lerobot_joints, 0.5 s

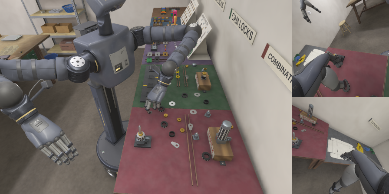R joints 64 124 -52 118 114 -60 -6, 330 -500 273, 0 0 -100, 100 9 0, 96, tips 15 -12 123, 21 106 124, 4 106 125, -13 107 122, -28 104 102. L joints 99 26 -104 115 100 -40 -12, 380 -55 117, 1 0 -100, 11 99 0, 49, tips 15 -15 124, 24 -79 125, 7 -78 125, -10 -40 66, -21 -39 59. Torso joints 688. Camera 759 -568 753, -48 58 -66, 79 60 -5
{"right_j1.pos": 63.8, "right_j2.pos": 124.4, "right_j3.pos": -51.9, "right_j4.pos": 118.4, "right_j5.pos": 114.1, "right_j6.pos": -59.7, "right_j7.pos": -6.1, "right_grip.pos": 100, "right_thumb_x.pos": 15.0, "right_thumb_y.pos": -12.1, "right_thumb_z.pos": 123.1, "right_index_x.pos": 21.1, "right_index_y.pos": 105.7, "right_index_z.pos": 124.2, "right_middle_x.pos": 4.0, "right_middle_y.pos": 106.3, "right_middle_z.pos": 125.3, "right_ring_x.pos": -12.5, "right_ring_y.pos": 106.7, "right_ring_z.pos": 121.6, "right_little_x.pos": -28.2, "right_little_y.pos": 104.4, "right_little_z.pos": 102.2, "left_j1.pos": 98.6, "left_j2.pos": 25.6, "left_j3.pos": -104.3, "left_j4.pos": 114.8, "left_j5.pos": 99.9, "left_j6.pos": -40.4, "left_j7.pos": -12.2, "left_grip.pos": 51, "left_thumb_x.pos": 15.4, "left_thumb_y.pos": -14.9, "left_thumb_z.pos": 124.0, "left_index_x.pos": 23.6, "left_index_y.pos": -78.8, "left_index_z.pos": 125.5, "left_middle_x.pos": 6.6, "left_middle_y.pos": -78.2, "left_middle_z.pos": 124.8, "left_ring_x.pos": -9.9, "left_ring_y.pos": -40.3, "left_ring_z.pos": 66.0, "left_little_x.pos": -21.0, "left_little_y.pos": -39.0, "left_little_z.pos": 59.1, "t1.pos": 687.7}

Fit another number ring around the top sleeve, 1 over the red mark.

{"right_j1.pos": 63.7, "right_j2.pos": 124.3, "right_j3.pos": -51.9, "right_j4.pos": 118.3, "right_j5.pos": 114.1, "right_j6.pos": -59.7, "right_j7.pos": -6.2, "right_grip.pos": 100, "right_thumb_x.pos": 14.9, "right_thumb_y.pos": -12.0, "right_thumb_z.pos": 123.1, "right_index_x.pos": 21.1, "right_index_y.pos": 105.6, "right_index_z.pos": 124.3, "right_middle_x.pos": 3.9, "right_middle_y.pos": 106.3, "right_middle_z.pos": 125.3, "right_ring_x.pos": -12.6, "right_ring_y.pos": 106.7, "right_ring_z.pos": 121.6, "right_little_x.pos": -28.2, "right_little_y.pos": 104.3, "right_little_z.pos": 102.2, "left_j1.pos": 92.9, "left_j2.pos": 41.1, "left_j3.pos": -109.4, "left_j4.pos": 121.8, "left_j5.pos": 99.6, "left_j6.pos": -39.9, "left_j7.pos": -28.3, "left_grip.pos": 51, "left_thumb_x.pos": 15.5, "left_thumb_y.pos": -15.4, "left_thumb_z.pos": 124.0, "left_index_x.pos": 23.6, "left_index_y.pos": -78.9, "left_index_z.pos": 125.4, "left_middle_x.pos": 6.5, "left_middle_y.pos": -78.3, "left_middle_z.pos": 124.8, "left_ring_x.pos": -10.0, "left_ring_y.pos": -40.6, "left_ring_z.pos": 65.7, "left_little_x.pos": -21.4, "left_little_y.pos": -39.2, "left_little_z.pos": 58.7, "t1.pos": 687.0}
